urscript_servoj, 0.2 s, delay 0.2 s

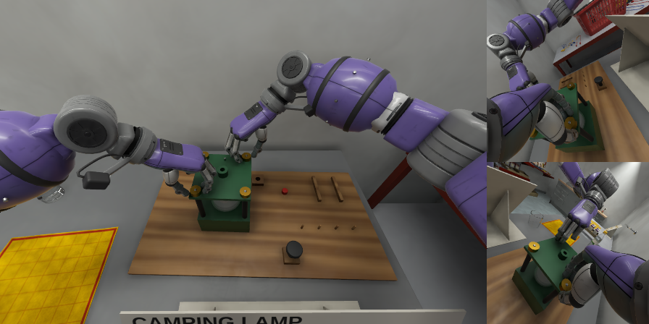R joints 104 25 -75 73 111 -76 -65, 528 -7 935, -2 4 -100, -31 95 5, 27, tips 15 26 124, 24 68 125, 6 67 125, -10 40 66. L joints 84 60 -59 124 87 -62 -15, 421 109 936, 1 -4 -100, -31 95 -4, 28, tips 16 -25 125, 24 -68 125, 6 -68 126, -10 -40 66. Torso joints 408. Base. Head 0 47. Camera 174 0 1288, 68 0 -73, 0 -100 0
servoj([1.8235, 0.4354, -1.3170, 1.2789, 1.9423, -1.3336, -1.1314]) # right
rq_move(185) # right
set_thumb([0.015, 0.026, 0.124]) # right
set_index([0.024, 0.068, 0.125]) # right
set_middle([0.006, 0.067, 0.125]) # right
set_ring([-0.010, 0.040, 0.066]) # right
servoj([1.4686, 1.0391, -1.0284, 2.1603, 1.5137, -1.0734, -0.2676]) # left
rq_move(182) # left
set_thumb([0.016, -0.025, 0.125]) # left
set_index([0.024, -0.068, 0.125]) # left
set_middle([0.006, -0.068, 0.126]) # left
set_ring([-0.010, -0.040, 0.066]) # left
set_torso([0.408])
set_base([0.000, 0.000, 0.0000])
set_head([0.0017, 0.8200])

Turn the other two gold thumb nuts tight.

servoj([1.8243, 0.4324, -1.3168, 1.2723, 1.9418, -1.3351, -1.1336]) # right
rq_move(216) # right
set_thumb([0.015, 0.031, 0.124]) # right
set_index([0.024, 0.063, 0.125]) # right
set_middle([0.006, 0.061, 0.125]) # right
servoj([1.4661, 1.0400, -1.0284, 2.1559, 1.5160, -1.0718, -0.2751]) # left
rq_move(242) # left
set_thumb([0.015, -0.031, 0.125]) # left
set_index([0.024, -0.061, 0.126]) # left
set_middle([0.006, -0.061, 0.126]) # left
